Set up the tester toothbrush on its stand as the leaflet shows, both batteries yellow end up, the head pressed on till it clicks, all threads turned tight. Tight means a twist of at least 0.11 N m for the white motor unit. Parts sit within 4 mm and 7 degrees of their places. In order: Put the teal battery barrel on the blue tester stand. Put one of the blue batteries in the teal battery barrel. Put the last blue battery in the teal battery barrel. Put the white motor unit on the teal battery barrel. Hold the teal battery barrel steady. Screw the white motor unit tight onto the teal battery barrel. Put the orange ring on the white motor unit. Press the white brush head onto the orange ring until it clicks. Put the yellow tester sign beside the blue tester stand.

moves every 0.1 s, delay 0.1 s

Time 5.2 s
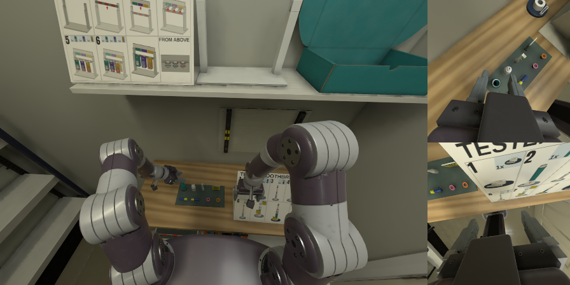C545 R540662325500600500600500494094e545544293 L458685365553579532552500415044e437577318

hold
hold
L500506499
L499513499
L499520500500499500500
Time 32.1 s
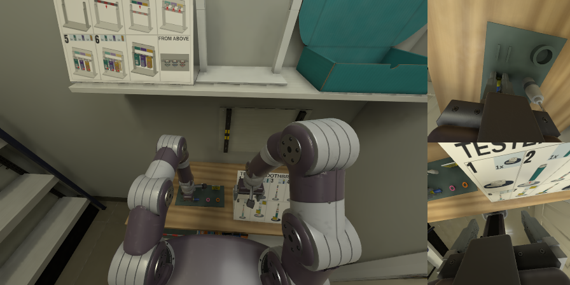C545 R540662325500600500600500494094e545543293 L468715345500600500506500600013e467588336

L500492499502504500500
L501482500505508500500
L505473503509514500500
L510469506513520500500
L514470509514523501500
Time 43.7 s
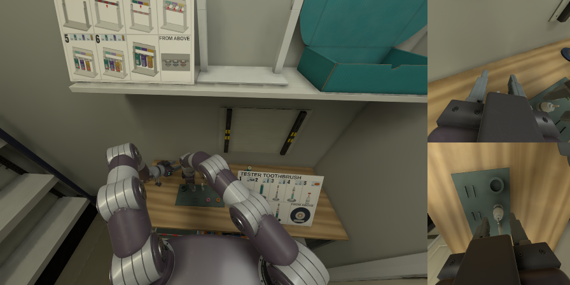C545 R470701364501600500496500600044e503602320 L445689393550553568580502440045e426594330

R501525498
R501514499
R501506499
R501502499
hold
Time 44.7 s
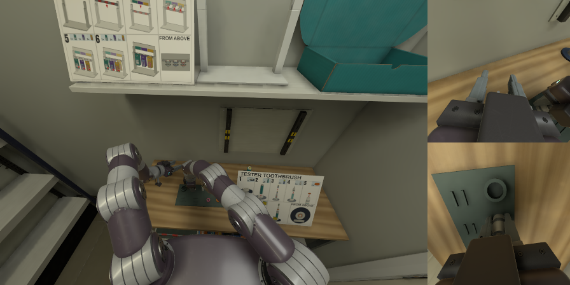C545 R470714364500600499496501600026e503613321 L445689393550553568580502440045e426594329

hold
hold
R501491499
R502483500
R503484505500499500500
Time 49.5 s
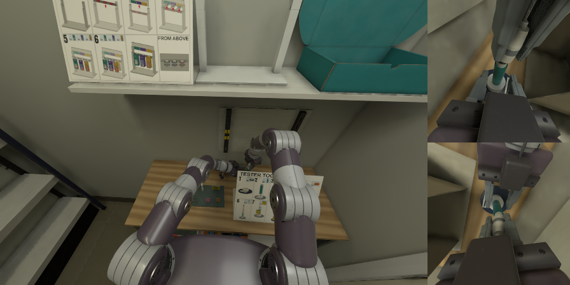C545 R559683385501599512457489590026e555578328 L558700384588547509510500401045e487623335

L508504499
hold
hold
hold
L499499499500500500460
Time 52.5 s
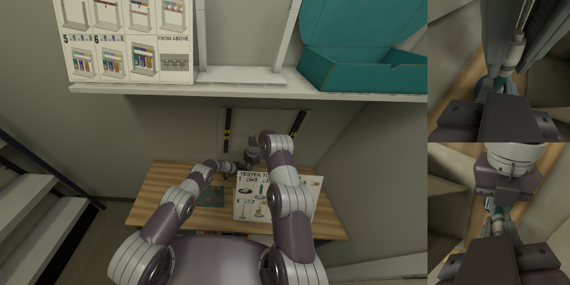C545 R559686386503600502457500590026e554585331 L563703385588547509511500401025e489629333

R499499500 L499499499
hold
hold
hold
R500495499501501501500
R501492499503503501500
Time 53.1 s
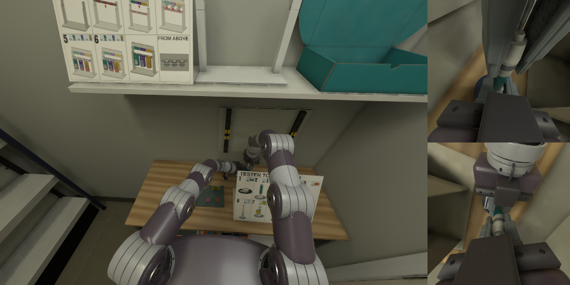C545 R559686386503600503457498590026e554584331 L563702385588547509510499401025e489629333

R501492498506505502500
R501493498507505502500
R501495498504503501500
hold
hold
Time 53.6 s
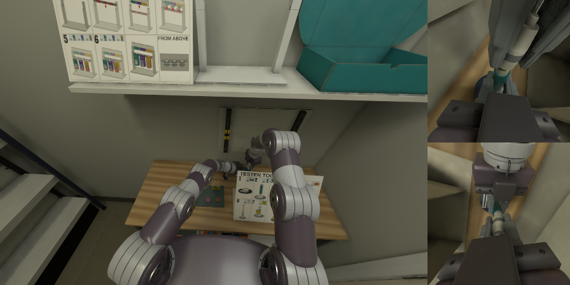C545 R559683386501599512464489593026e556578328 L563702385588547509510499401025e489629333

hold
hold
R499499498502501499500
R498500498505501498500
R497501497507500498500
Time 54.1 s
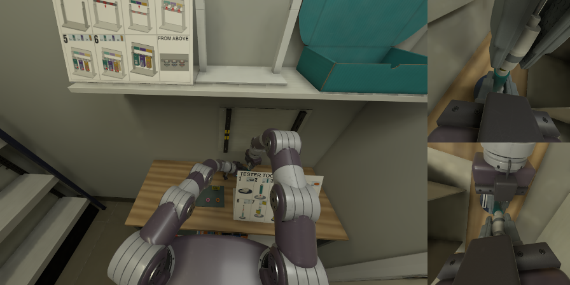C545 R559683386502599514465488593026e555578328 L563702385588547509510499401025e489629333

R497501497508500498500
R496501497508500498500
R497502497506500498500
R499503498504500499500
R499503499503500500500
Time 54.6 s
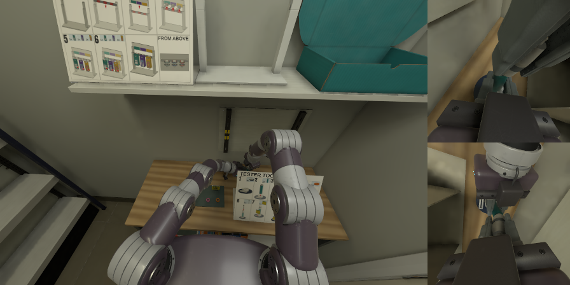C545 R558685385505596526464477591026e554575326 L563702385588547509510499401025e489629333

R499503499
R499501501
R500500502499500500500
R500501502493500500500
R500502502487500501500
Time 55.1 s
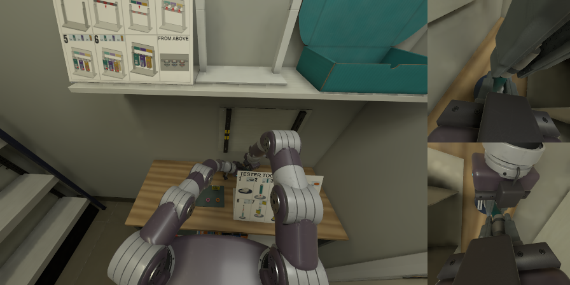C545 R558686386505597526464478591026e554576326 L563703385588547509511499401025e489629333

R499502502485500501500
R499499499502500500500 L499499499500500500500
hold
hold
hold
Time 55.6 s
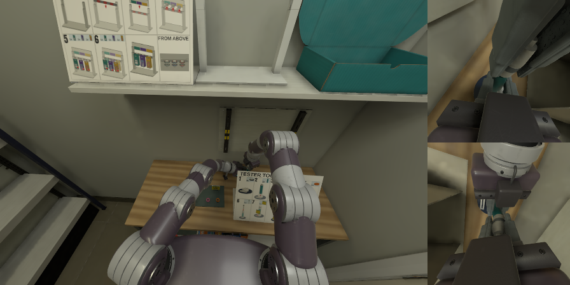C545 R558686386505598519464484592026e554578328 L563702385588547509511499401025e489629334

hold
hold
R500496499499498500500
R501492499497496501500
R502492499496495502500
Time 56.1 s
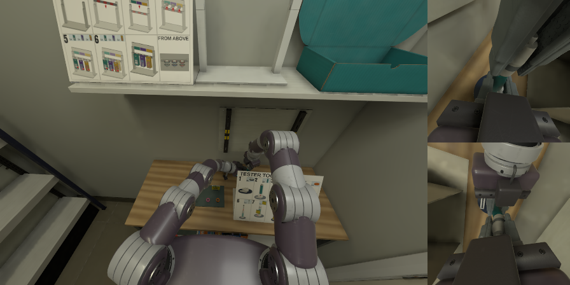C545 R559685386504598518462485591026e554578328 L563702385588547509511499401025e489629333

R502494499495495502500
R500496499497496502500
hold
hold
R500499499501500499500
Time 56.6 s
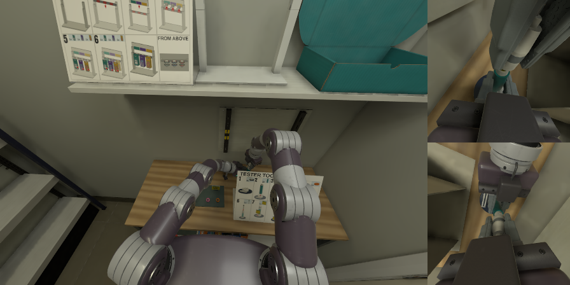C545 R559683386500599513457488589026e556578328 L563702385588547509511499401025e489629333

R499501499504501498500
R498502498507501497500
R497502498508500497500
R497502498506500498500
R498503498505500500500
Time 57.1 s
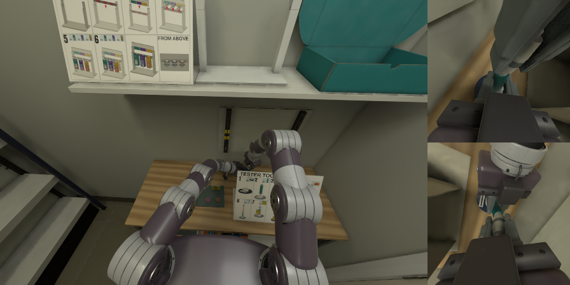C545 R559684385504597522457482588026e554576327 L563702385588547509511499401025e489629333

R499503499
R500503500
R500502501
R500500502498500499500
R500501503493500500500
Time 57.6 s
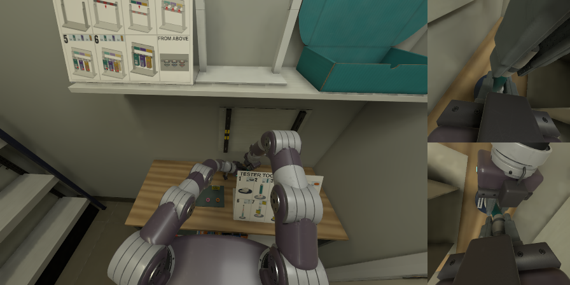C545 R559686386504597525457479588026e554577327 L563703385588547509511498401025e489629333

R499502502488500501500
R499502502486500501500
R499503502487500501500
R499503501492500501500
R499499499504500500500 L499499499500500500500
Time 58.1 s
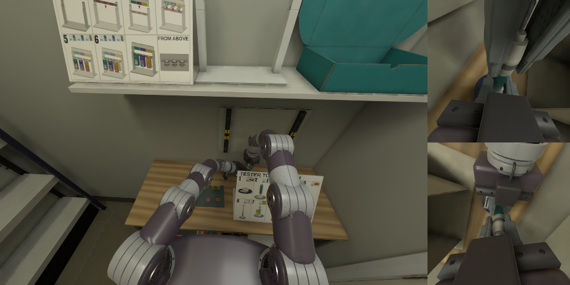C545 R559686386503600501458501591026e554585331 L563703385588548509511498401025e489629333

hold
hold
hold
hold
hold
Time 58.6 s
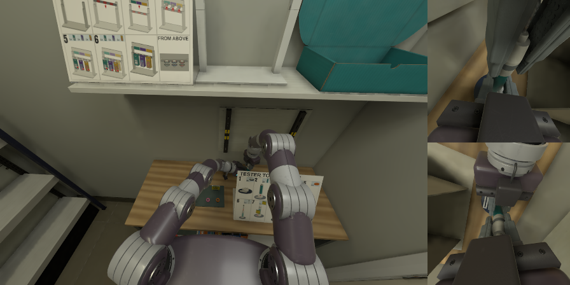C545 R559686386503600506458496590026e554583330 L563702385588548508511497401025e489629333

R500495498501500500500
R500492497503500501500
R501492497504499502500
R501493497505499502500
hold
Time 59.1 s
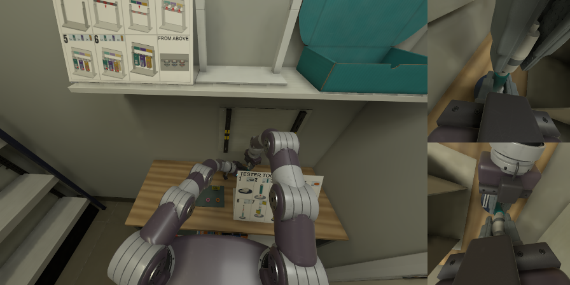C545 R559683386501599511457491590026e555580329 L563702385588547509511497401025e489629333

R500498498
hold
hold
R499499499501500500500
R498500499504500499500
R497501499507500498500
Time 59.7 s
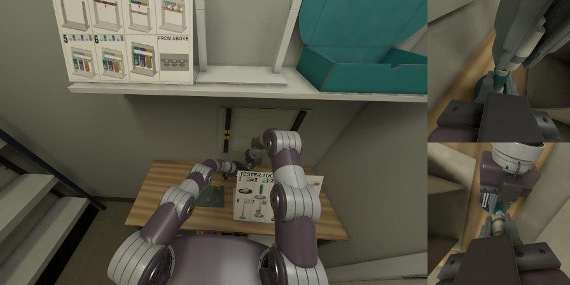C545 R560683385500599513457489590026e556578328 L563702385588547509511497401025e489629333

R496502499509500498500
R496502498508500498500
R498502498506500499500
R499503498
R500504499
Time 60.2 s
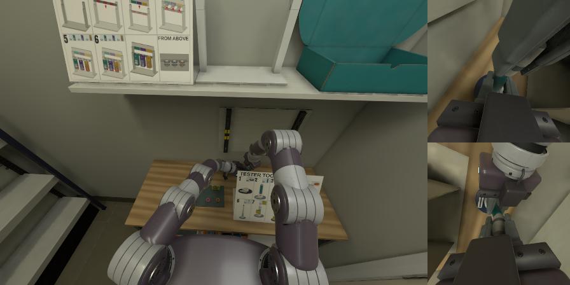C545 R558685385504596526456478587026e554575326 L563702385588547509511498401025e489629333

R500503501
R499500502
R499500502495500500500
R499501502489500501500
R499501502485500501500
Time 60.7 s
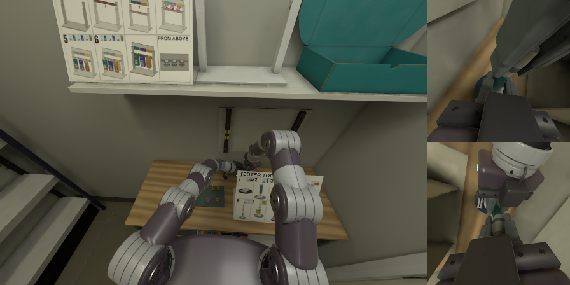C545 R559686386504597523457481588026e554577327 L563702385588547509511497401025e489629334

R498502502485500501500
R498503500490500501500
R499499499502500500500 L499499499500500500500
hold
hold
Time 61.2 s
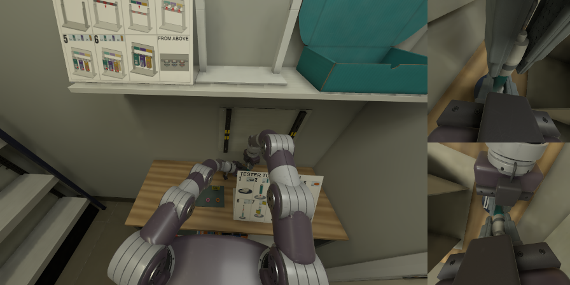C545 R559686387503600506457496590026e554583330 L563703385588547508511497401025e489629333

hold
hold
hold
R500495498501500500500
R500492497502500501500
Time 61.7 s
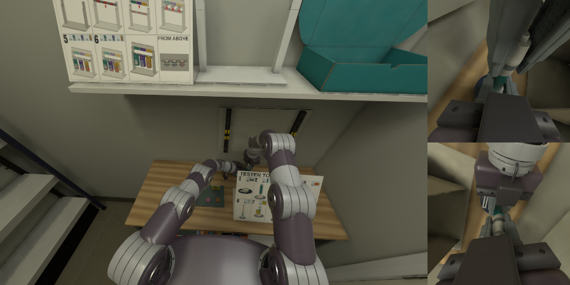C545 R559686387503600507457495590026e554583330 L563702385588547508511497401025e489629333

R501492497503500502500
R502494497504500502500
R501496497
R499498498501500501500
hold
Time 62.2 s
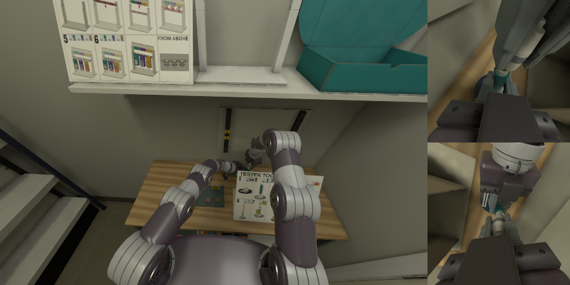C545 R560683386501599512457489590026e556578328 L563702385588547509511497401025e489629333

hold
hold
R498500499503500498500
R497501499507500497500
R496501498508501498500
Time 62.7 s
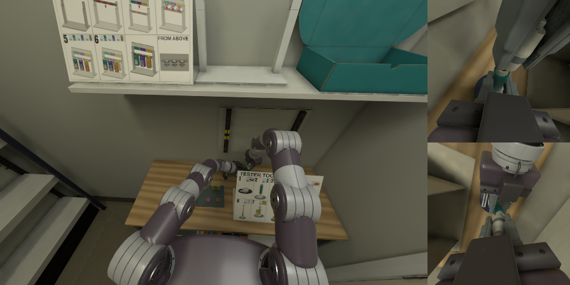C545 R559683386501599514457488589026e555578327 L563702385588547508511497401025e489629333

R496502499507500499500
R498503499505500499500
R499503499503500499500
R500503499
R500502500
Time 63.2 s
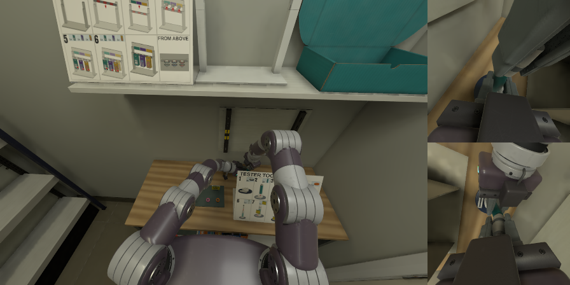C545 R558685386504597525457479588026e554576326 L563702385588547508511497401025e489629333

R499501501
R499500502495500500500
R499501502488500501500
R499501502485500501500
R498502501485500501500
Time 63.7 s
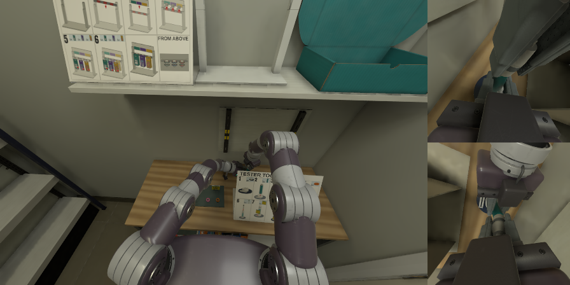C545 R559686387504599516457487589026e554579329 L563702386588547509512496401025e489630334

R498503500490500501500
R500499499503500500500 L499499499500500500500
hold
hold
R499499499
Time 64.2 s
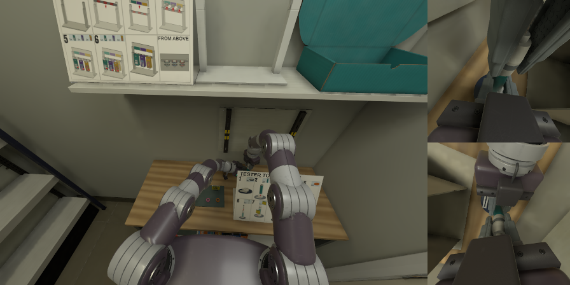C545 R559686387504600507457495590026e554583330 L563702385588547508512496401025e489630334

hold
hold
R499499499502500500500
R500498499506500501500
R500496498510500502500
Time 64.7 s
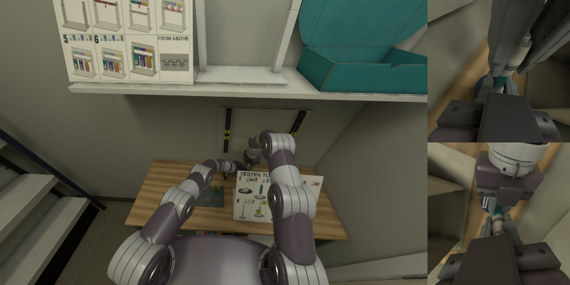C545 R559686387504600508457494590026e554582330 L563702385588547508512496401025e489629333

R500497498510499501500
R500500498508500500500
R499501500505500500500
R499501502
R499500502496500500500
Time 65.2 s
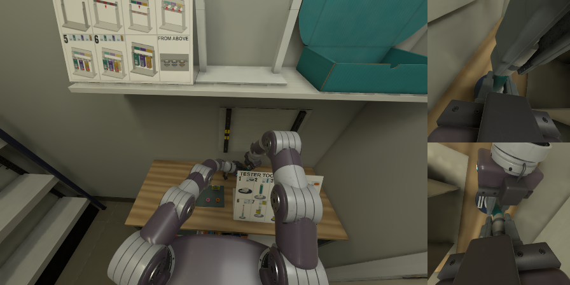C545 R559686386502597523457480588026e555578327 L563702385588547508512496401025e489629333

R499500502489500501500
R499500502486500501500
R499501501486500501500
R499501500490500501500
R499502499495500500500
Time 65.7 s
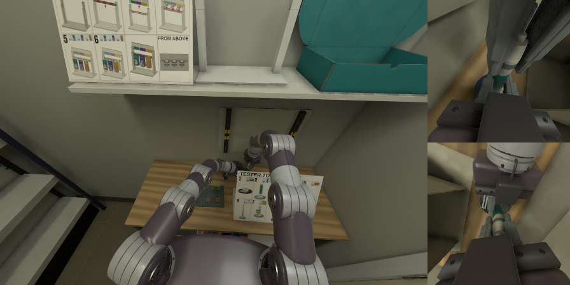C545 R559686387501600503457498590026e555586331 L563702385588547508512495401025e489629333

R499501499499500500500
hold
hold
R499499499
hold
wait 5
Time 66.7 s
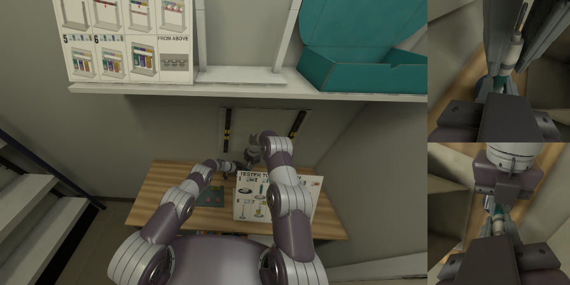C545 R559687387501600498457502590026e555588332 L563702385588547508512496401025e489629333

hold
R499500499500523500500
R499501500500546499500
R499502500500553499500
R499502500500554499500
R499502500500555499500
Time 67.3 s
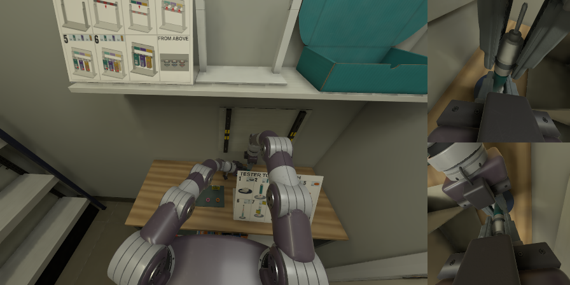C545 R559687388501600498521502598026e555588333 L563703385588548508512496401025e489630333

R499502500500555499500
R499502500501554499500
R499501499501554499500
R499501499501554499500
R499502500501554500500
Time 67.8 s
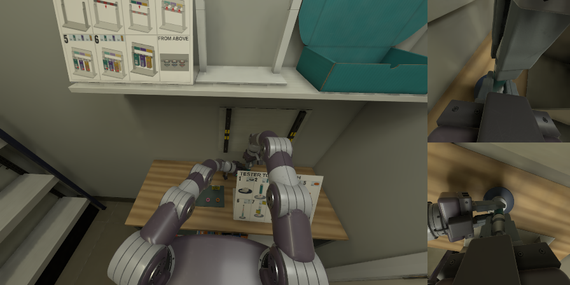C545 R560687388501600498595500530026e555589333 L563702385588547508511496401025e489630334

R499501499501555500500
R499501499501555499500
R498501499500554499500
R498501499501554499500
R498501499501554499500
